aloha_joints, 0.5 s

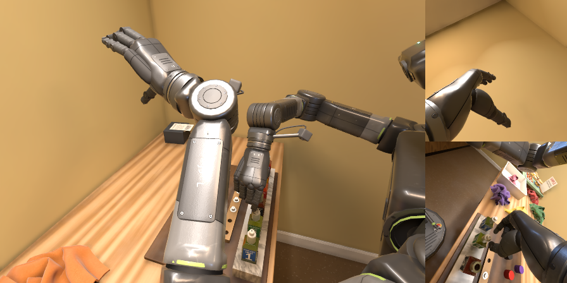R joints 107 7 -80 95 109 -65 -19, 369 148 163, 0 -1 -100, -28 96 -1, 10, tips 15 28 124, 15 66 126, 6 42 72, -10 42 64, -22 39 58. L joints 103 58 -54 113 20 -57 60, 604 275 488, 94 0 -34, -34 0 -94, 96, tips 15 12 123, 21 -106 124, 4 -106 125, -13 -107 122, -28 -104 102. Torso joints 172. Camera 199 528 574, 55 -68 -49, -78 -62 -2
[1.806, 1.021, -0.950, 1.972, 0.346, -0.986, 1.049, 1.00, 0.015, 0.012, 0.123, 0.021, -0.106, 0.124, 0.004, -0.106, 0.125, -0.013, -0.107, 0.122, -0.028, -0.104, 0.102, 1.873, 0.130, -1.398, 1.664, 1.905, -1.136, -0.330, 0.11, 0.015, 0.028, 0.124, 0.015, 0.066, 0.126, 0.006, 0.042, 0.072, -0.010, 0.042, 0.064, -0.022, 0.039, 0.058, 0.172]

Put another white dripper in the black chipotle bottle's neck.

[1.805, 1.022, -0.950, 1.972, 0.347, -0.986, 1.049, 1.00, 0.015, 0.012, 0.123, 0.021, -0.106, 0.124, 0.004, -0.106, 0.125, -0.013, -0.107, 0.122, -0.028, -0.104, 0.102, 1.783, 0.253, -1.487, 1.593, 1.790, -1.050, -0.319, 0.11, 0.015, 0.028, 0.125, 0.015, 0.065, 0.125, 0.006, 0.043, 0.074, -0.010, 0.041, 0.065, -0.021, 0.039, 0.059, 0.172]
